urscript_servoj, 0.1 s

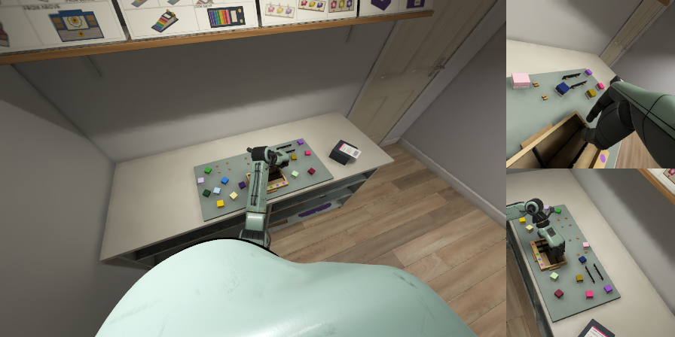R joints 34 20 94 -27 -82 38, 547 -416 90, 1 -9 -100, 23 -97 9, 5, tips 19 39 148, 21 73 150, 7 52 90, -13 48 80. Torso joints 654. Base. Camera 96 -34 826, 54 -28 -79, -46 -89 0
servoj([0.5948, 0.3542, 1.6459, -0.4781, -1.4317, 0.6644])
rq_move(244)
set_thumb([0.019, 0.039, 0.148])
set_index([0.021, 0.073, 0.150])
set_middle([0.007, 0.052, 0.090])
set_ring([-0.013, 0.048, 0.080])
set_torso([0.654])
set_base([0.000, 0.000, 0.0000])

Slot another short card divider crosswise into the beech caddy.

servoj([0.6751, 0.3627, 1.6313, -0.3404, -1.3279, 0.4608])
rq_move(243)
set_thumb([0.020, 0.039, 0.148])
set_index([0.021, 0.074, 0.150])
set_ring([-0.013, 0.048, 0.079])
